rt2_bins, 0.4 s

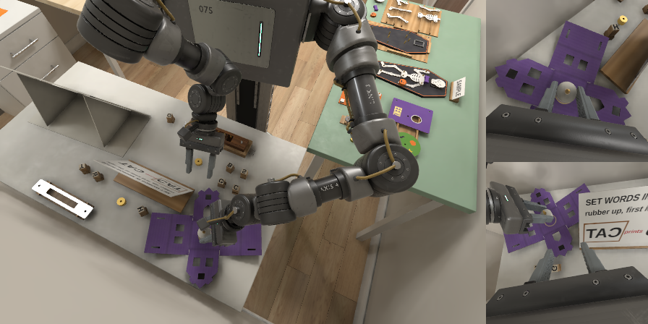R 433 -17 121, 61 0 -79, 0 -100 0, 52. L 580 37 44, 24 -57 -79, -93 -38 0, 36. Base. Camera 708 181 767, -46 -12 -88, -26 97 1

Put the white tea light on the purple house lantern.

0 128 128 128 128 128 128 134 128 127 114 128 128 128 255 128 128 128
